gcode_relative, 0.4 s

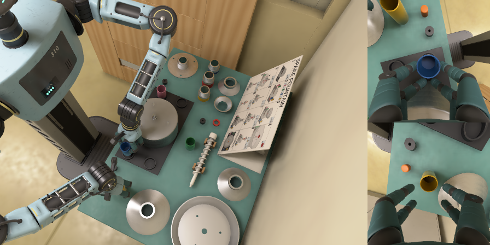R 377 -201 85, 0 0 -100, 94 34 0, 52, tips 19 -34 131, 19 34 131, -19 33 131, -19 -34 131. L 331 -23 84, -7 -24 -97, -97 25 0, 34, tips 19 24 131, 19 -26 131, -19 -11 127, -19 11 127. Base. Camera 672 -285 1143, -16 38 -91, 91 42 1

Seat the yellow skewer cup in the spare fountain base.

T1 G91 G1 X0.1 Y-0.2 Z-0.3 A0.0 B0.0 C0.0 S52.5
T2 G91 G1 X-0.2 Y0.0 Z-3.1 A0.0 B0.0 C0.0 S19.0
